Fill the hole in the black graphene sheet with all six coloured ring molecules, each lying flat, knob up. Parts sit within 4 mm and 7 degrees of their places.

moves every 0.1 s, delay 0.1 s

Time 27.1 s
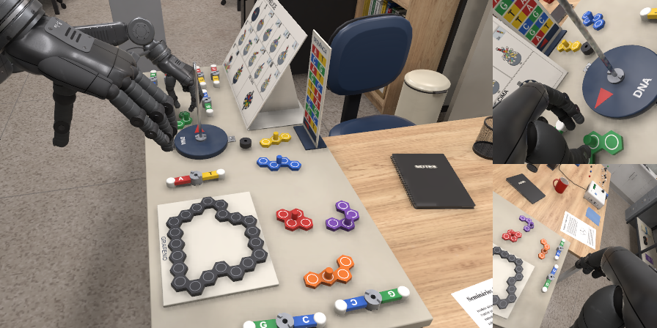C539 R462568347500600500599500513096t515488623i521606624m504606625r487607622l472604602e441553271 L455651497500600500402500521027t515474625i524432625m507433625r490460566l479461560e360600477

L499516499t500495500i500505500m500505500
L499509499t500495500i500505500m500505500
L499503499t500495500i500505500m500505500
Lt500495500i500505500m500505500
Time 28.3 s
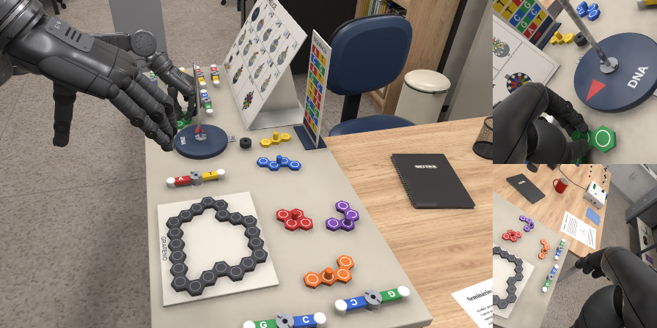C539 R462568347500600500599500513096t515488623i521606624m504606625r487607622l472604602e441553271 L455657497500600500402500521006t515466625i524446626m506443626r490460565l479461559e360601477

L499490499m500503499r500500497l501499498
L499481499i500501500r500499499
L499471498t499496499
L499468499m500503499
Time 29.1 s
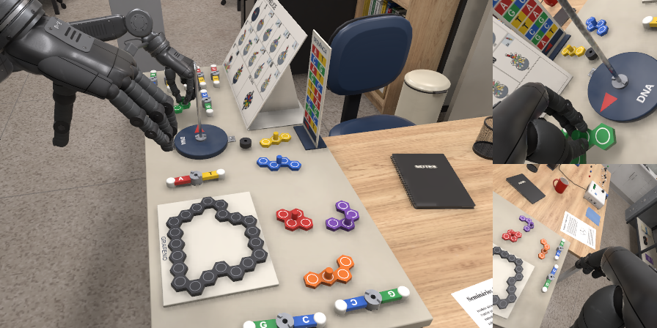C539 R462568347500600500599500513096t515488623i521606624m504606625r487607622l472604602e441553271 L455643496500600500402500521007t515465625i524445626m506442626r490459563l479460557e359599477

hold
hold
L493497485500501500500
L485496470
L477494456501502500500
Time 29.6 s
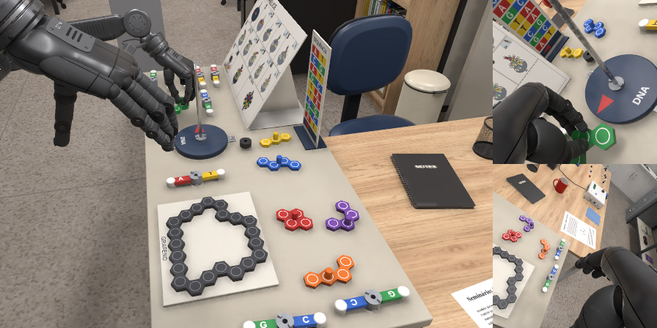C539 R462568347500600500599500514096t515488623i521606624m504606625r487607622l472604602e441553271 L453642491500600500402500522007t515465625i524445626m506442626r490459564l479460558e355597477

L473494448
L471493442500502500500
L470494440499503500500
L471494440500503500500
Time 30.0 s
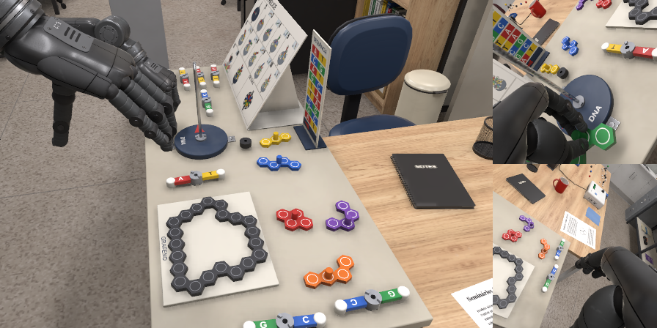C539 R462567347500600500599500513096t515488623i521606624m504606625r487607622l472604602e441553271 L443641472500600501403500524007t515465625i524445626m506442626r490459564l479460558e344591476

L473494439500503500500
L479494437e488494496
L486494436499502500500
L498495436500503501500
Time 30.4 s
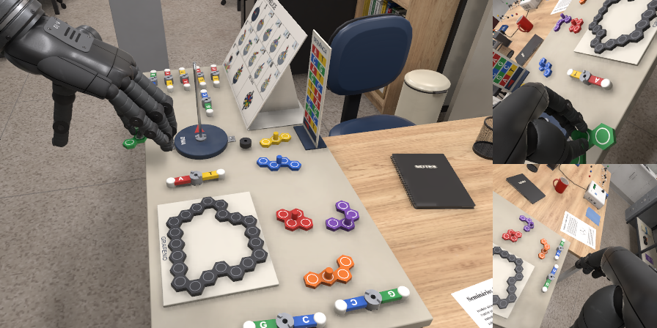C539 R461568347500600500599500513096t515488623i521606624m504606625r487607622l472604602e441553271 L433638444501600502404500528007t515465625i524445626m506442626r490459564l479460558e336585474

L509496436500503501500
L522497439500502500500
L533497444500502500500
L543497451500502500500e586543493
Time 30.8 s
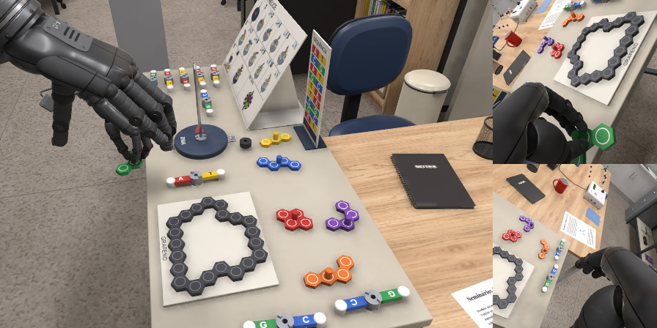C539 R461567347500600500599500513096t515488623i521606624m504606625r487607622l472604602e441553271 L439637422500600502405499531007t515465625i524445626m506442626r490459564l479460558e351594477

L549498455500502500500e584534483
L551499458500503499500
L552499459500503499500
L552499461501502499500
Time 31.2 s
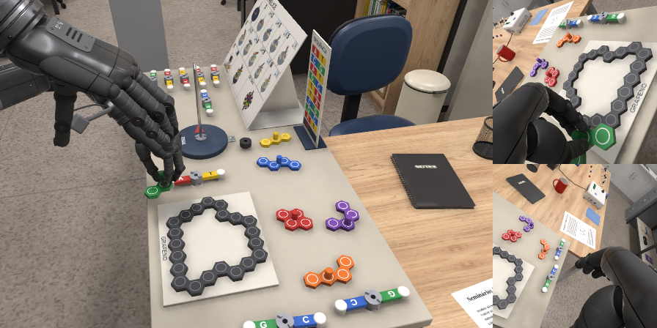C539 R462568347500600500599500513096t515488623i521606624m504606625r487607622l472604602e441552271 L462637402500600502406499535007t515465625i524445626m506442626r490459564l479460558e391611469

L552499462501502499500
L553499462500503499500
L553500462500503499500
L552505463501502499500
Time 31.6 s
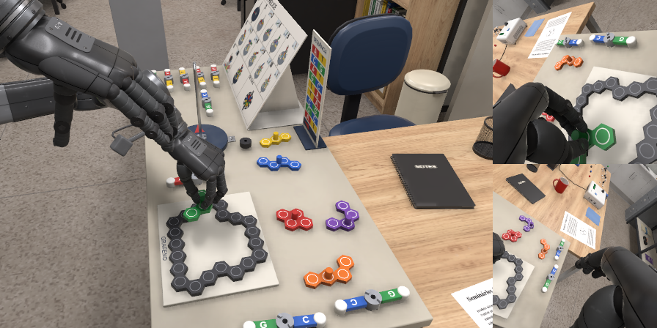C539 R462568347500600500599500513096t515488623i521606624m504606625r487607622l472604602e441552272 L481637389500600502407499537007t515465625i524445626m506442626r490459564l479460558e409614457

L548513465501502499500
L533522476500502499500e519505473
L516527489
L504524499
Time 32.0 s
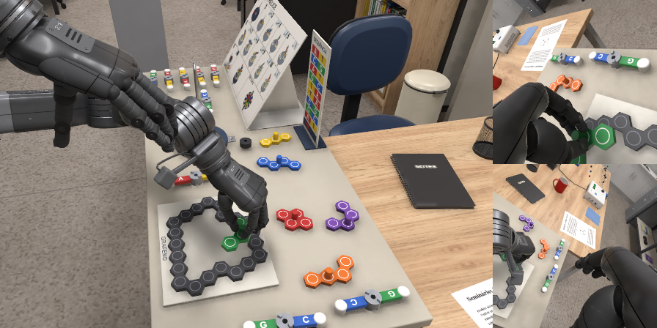C539 R462568346500600500599500513096t515488623i521606624m504606625r487607622l472604602e441552272 L498644377499600504408498540007t515465625i524445626m506442626r490459564l479460558e423615441

L499518501
hold
L499502500
hold
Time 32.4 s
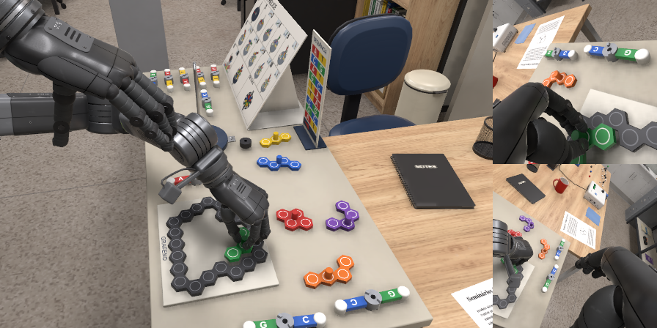C539 R462568347500600500599500514096t515488623i521606624m504606625r487607622l472604602e441552271 L498650377500600503408499540007t515465625i524445626m506442626r490459564l479460558e422618441

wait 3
L499499500
L499500501
hold
hold
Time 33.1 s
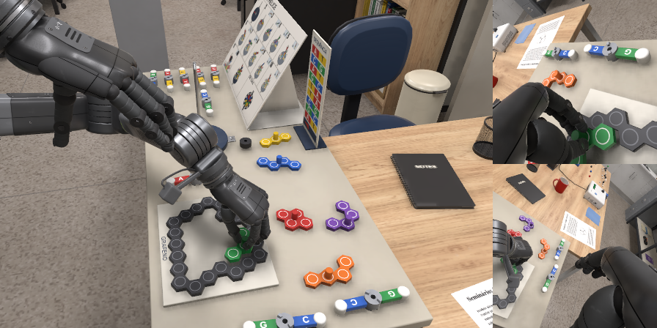C539 R462568347500600500599500513096t515488623i521606624m504606625r487607622l472604602e441552272 L498651377500600503408499540007t515465625i524445626m506442626r490459564l479460558e422619441

hold
L498500500
L498502500501500499500
L498503500
L499503499
L499503499
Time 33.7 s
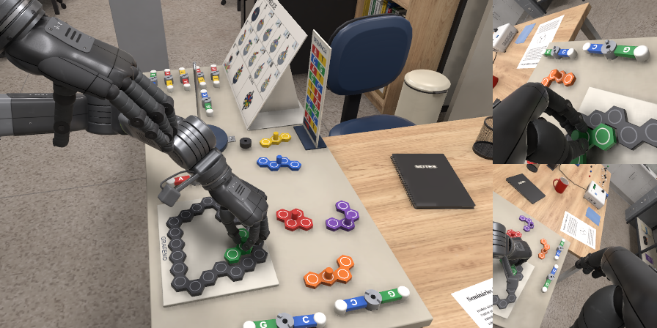C539 R462568347500600500599500513096t515488623i521606624m504606625r487607622l472604602e441552272 L498652378501600504408500540007t515465625i524445626m506442626r490459564l479460558e421619441

L499504499
L499504500
L500504500t499498499i500500499m500502499
Lt500499500i500500499m500501500
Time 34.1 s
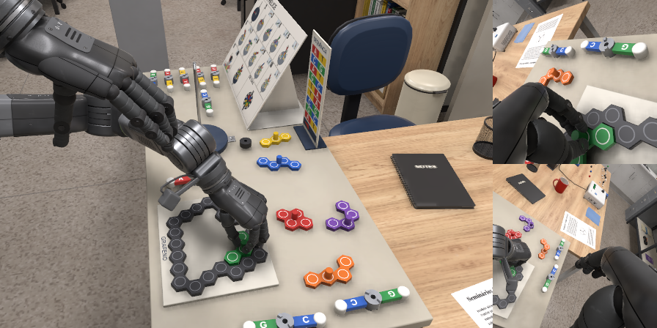C539 R462568347500600500599500513096t515488623i521606624m504606625r487607622l472604602e441552272 L498654377501600504408500540007t515465625i524445626m506442626r490459564l479460558e421620441

L499501499t500501500i500499500m500499500
Lt500501500i500498501m500498500
Lt500502500i500498501m500498500
Lt500503500i500497500m500497500
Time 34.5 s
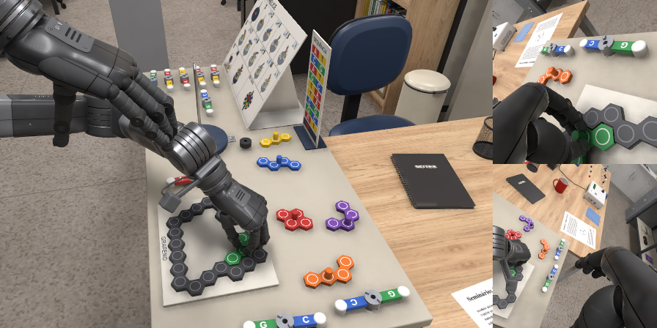C539 R462568347500600500599500513096t515488623i521606624m504606625r487607622l472604602e441552272 L498655377501600504408500540010t515467625i524444626m506440626r490459564l479460558e421621441

Lt500505500i500493500m500495500
Lt500508499i500489500m500492499r500500501l500500501
Lt500506499r500500502
Lt500503499i500495500
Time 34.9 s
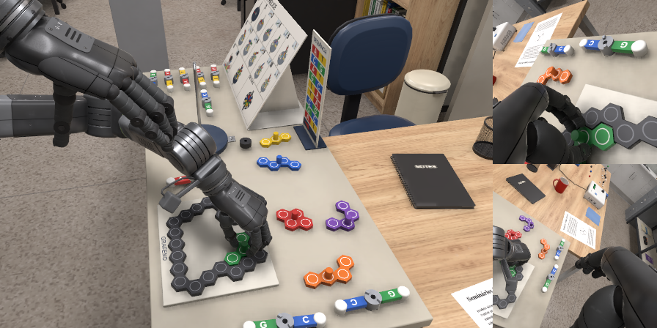C539 R462568347500600500599500513096t515488623i521606624m504606625r487607622l472604602e441552272 L498655377501600504408500540026t515474624i524434626m506433626r490459565l479460558e421621441

Lm500499500l500501501
L499497500
L499491500
L500483501500499500500
L506474505499493500500
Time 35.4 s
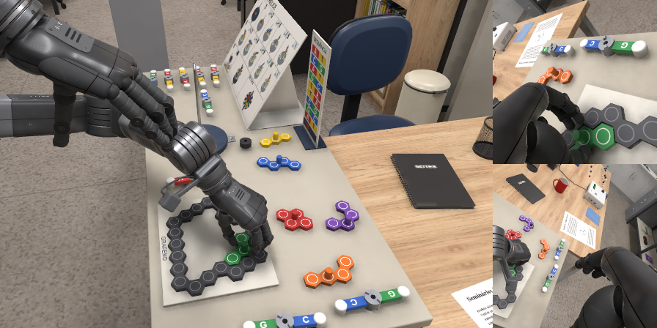C539 R462568347500600500599500513096t515488623i521606624m504606625r487607622l472604602e441552272 L498653378501600504408500540027t515474624i524432626m506432626r490459566l479461559e421619441

L514469512499485500500
L528477524499476500500
L539490533499470500500
L545501539499466500500
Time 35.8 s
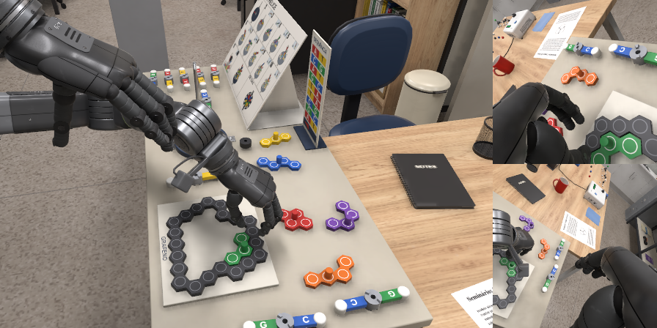C539 R462567347500600500599500513096t515488623i521606624m504606625r487607622l472604602e441552271 L504644383501600503402500522027t515474624i524432626m506432626r490459566l479461559e424615439

L544504538499467499500e515490478
L536504531499473499500
L525501522499481499500
L512500511500490499500
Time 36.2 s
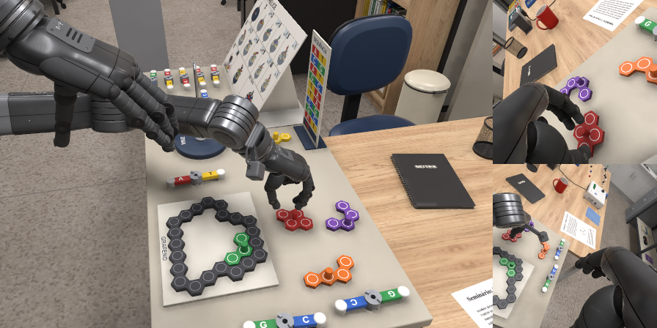C539 R462568347500600500599500513096t515488623i521606624m504606625r487607622l472604602e441552272 L522645399499600500403499475028t515474624i524432626m506432626r490459566l479461559e431611430

L504499504
hold
hold
L499499499500500500500
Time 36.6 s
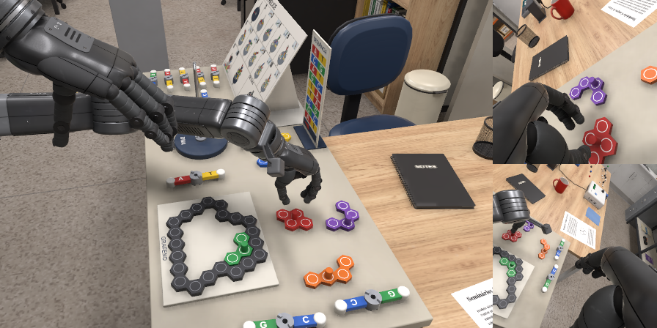C539 R462568347500600500599500514096t515488623i521606624m504606625r487607622l472604602e441552271 L525645401500600500405500470028t515474624i524432626m506432626r490459566l479461559e431611429

hold
L499504499
L500513500
L500520500
L499522500
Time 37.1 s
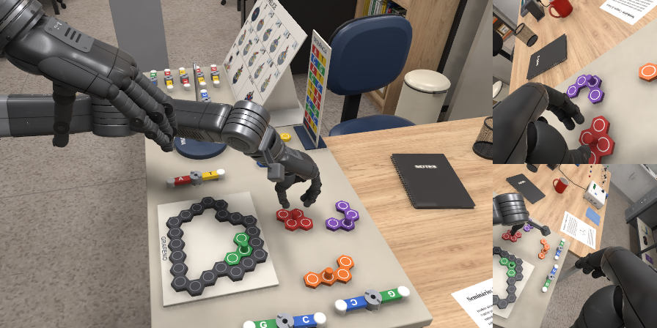C539 R462568346500600500599500513096t515488623i521606624m504606625r487607622l472604602e441552271 L525649401499600500405499470028t515474624i524432626m506432626r490459566l479461559e431612428

L499519500t500496501i500506500m500506500
L499514500
L499507499t500495500i500506500m500506500
Lt500494500i500506500m500506500
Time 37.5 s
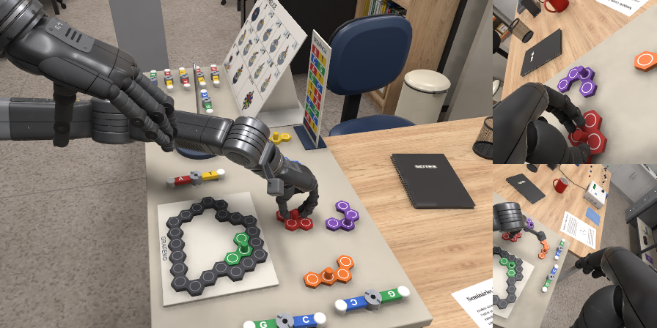C539 R462568347500600500599500513096t515488623i521606624m504606625r487607622l472604602e441552271 L525657401500600500405500470018t515471625i524438626m506438626r490459566l479461559e430616428

Lt500494500i500506500m500506500
Lt500495500i500506500m500506500
Lt500494500i500506500m500506500
Lt500499499i500506499m500501499
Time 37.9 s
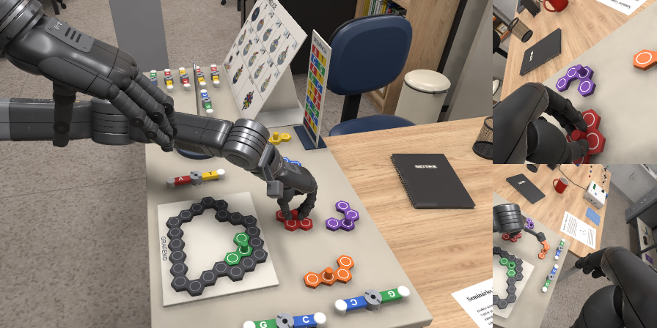C539 R462568346500600500599500513096t515488623i521606624m504606625r487607622l472604602e441552271 L525657401500600500405500470008t515466625i524444626m506443627r490459566l479461559e430616428

L499499500t500494498i499502499m500503498
Lt500493498r500500498l500499498
Lt500492498m500504498r500500497l501500497
L499497500t500494499i500502500m500504499l501500497
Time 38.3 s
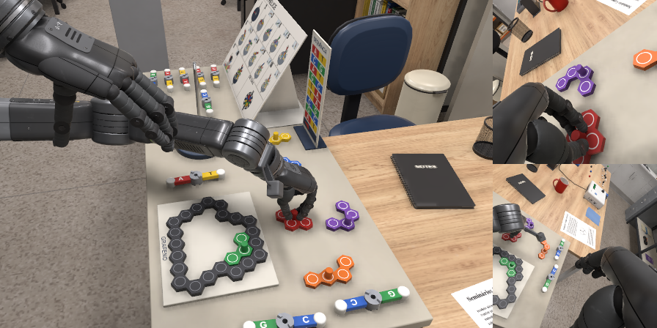C539 R462568347500600500599500513096t515488623i521606624m504606625r487607622l472604602e441552271 L525657401500600500405500470007t515466625i524445626m506443626r490459565l478461558e430616428

L499493500r500500498l500500498
L499486500t500496499i500502499
L499476500l500499500
L499469499r499500501
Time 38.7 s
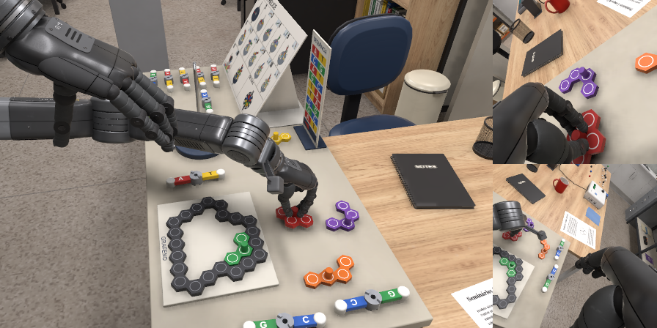C539 R462568347500600500599500513096t515488623i521606624m504606625r487607622l472604602e441552271 L525652401500600500405500470007t515466625i524445625m507443626r491459562l478460556e430614428

L499471499m500503499l501500501
L499478499e503487500
L499487500t500496499r500500501
Li499501500m499503498l500500501
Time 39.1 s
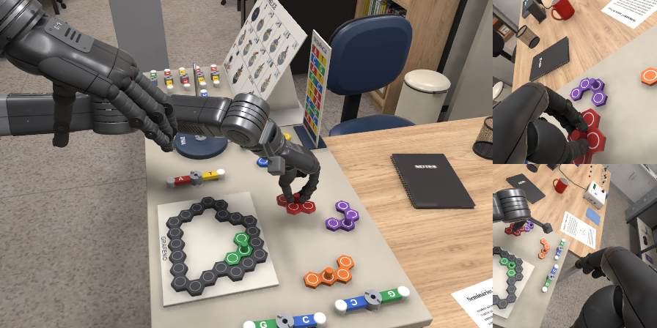C539 R462568346500600500599500513096t515488623i521606624m504606625r487607622l472604602e441552271 L525643401500600500405500470007t515466625i524445625m507443627r490460563l479460557e431610428

hold
hold
L489497499500508500500
L478496498500517499500
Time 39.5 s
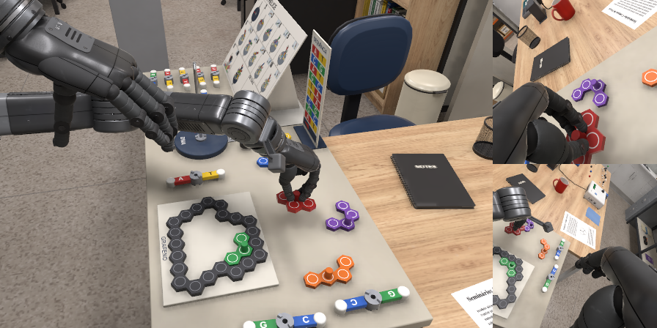C539 R462568346500600500599500514096t515488623i521606624m504606625r487607622l472604602e441552272 L524643400500600500404500473007t516466625i524445626m506443626r490460564l479460558e431610430

L467496498501526499500
L462496498501531499500
L458495498501534499500
L457495498501535499500
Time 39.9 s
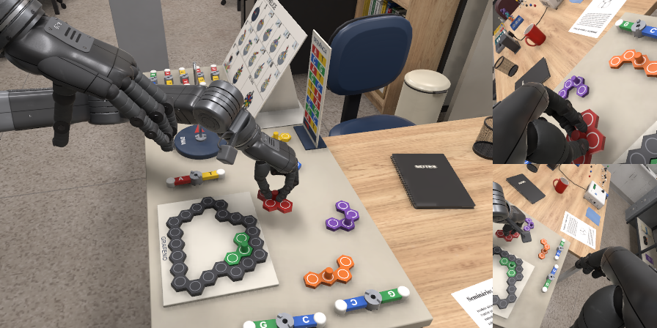C539 R462568347500600500599500514096t515488623i521606624m504606625r487607622l472604602e441552271 L512642400502600501400501507007t516466625i524445626m506443626r490460564l479460558e424613441

L456495497501535499500e474501530
L457495497501535500500
L457495497501535500500
L457497497501536500500
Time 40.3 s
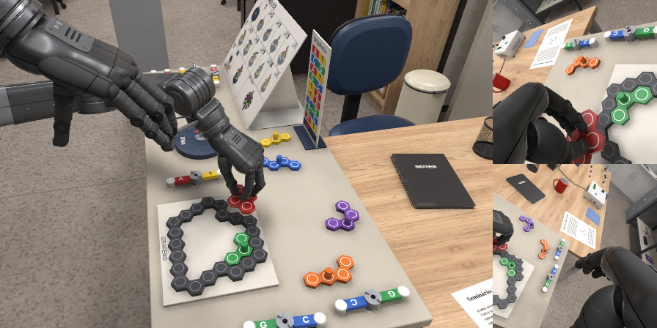C539 R462568347500600500599500514096t515488623i521606624m504606625r487607622l472604602e441552272 L492640399504600502419502558007t516466625i524445626m506443626r490460564l479460558e410614455

L458502497502536500500
L461509497502534500500
L473518497501526500500
L487523498501517500500
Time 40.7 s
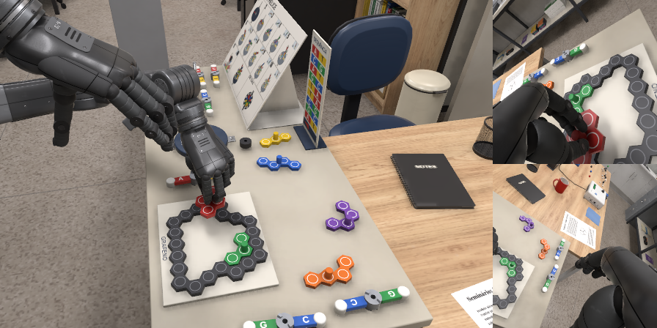C539 R462568347500600500599500514096t515488623i521606624m504606625r487607622l472604602e441552272 L479642398506600503449501586007t516466625i524445626m506443626r490460564l479460558e405616459

L496523499500508501500
L498517499500503501500
L499508499
hold
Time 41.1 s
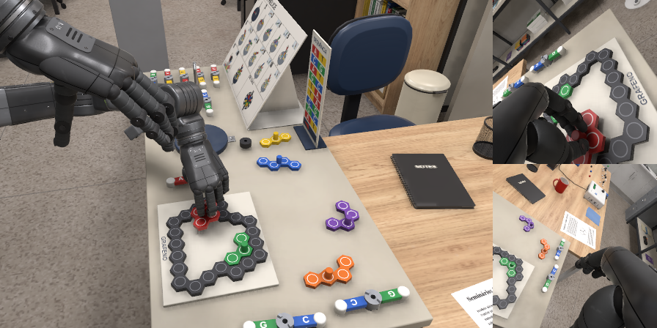C539 R462568347500600500599500513096t515488623i521606624m504606625r487607622l472604602e441552272 L477651398506600502459500591007t516466625i524445626m506443626r490460564l479460558e403620459

L499499499
hold
hold
hold
L500500499499503504500
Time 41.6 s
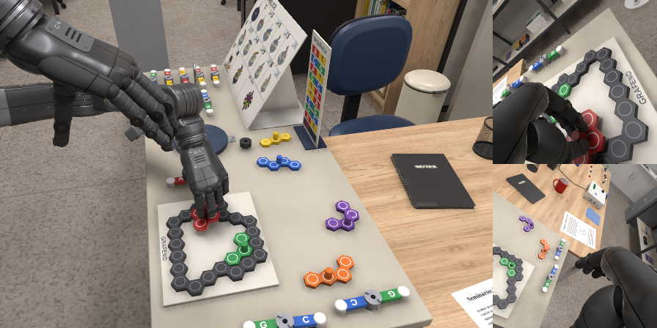C539 R462568347500600500599500513096t515488623i521606624m504606625r487607622l472604602e441552272 L477651398506600502459500591007t516466625i524445626m506443626r490460564l479460558e403620459

L501501499498505507500
L501502498499504506500
L500503499
L499503499
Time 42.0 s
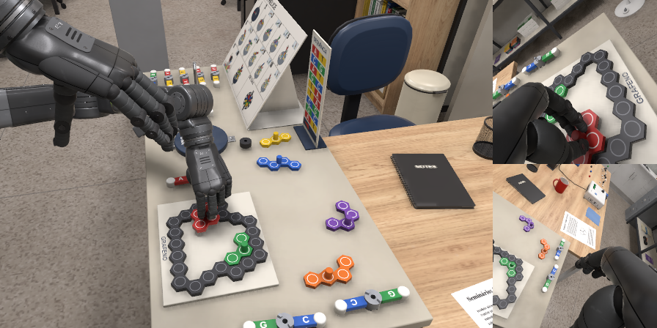C539 R462568347500600500599500513096t515488623i521606624m504606625r487607622l472604602e441552272 L477652398499600501463499593007t516466625i524445626m506443626r490460564l479460558e406620457

L499504499
L499504499
L499504499t499497499m500502499
L499503499t500499500i500501500m500501500
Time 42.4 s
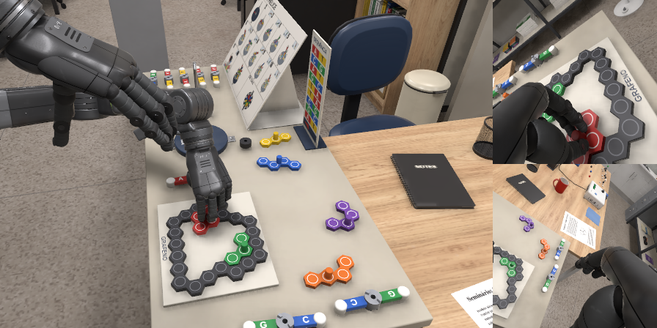C539 R462568347500600500599500514096t515488623i521606624m504606625r487607622l472604602e441552272 L477654398499600501463499593007t516466625i524445626m506443626r490460564l479460558e405621457

Lt500501500i500499500m500499500
Lt500501500i500498500
Lt500502500i500497500m500498500
Lt500503500i500497500m500497500
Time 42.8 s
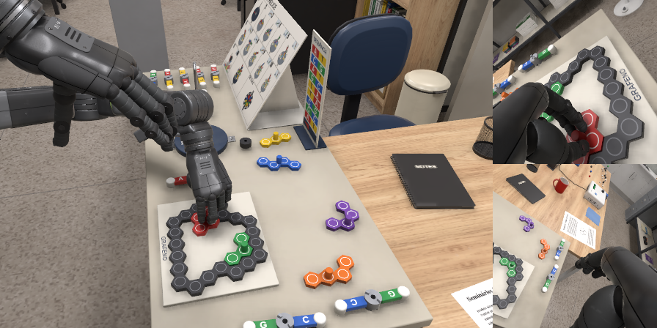C539 R462568347500600500599500513096t515488623i521606624m504606625r487607622l472604602e441552272 L477655398499600501463499593010t515468625i524443626m506442626r490460564l479460558e405621457

Lt500505500i500493500m500494500
Lt500508500i500489500m500491500r500500501l500500501
Lt500505499r500500502
Li500495499m500496499l500500501
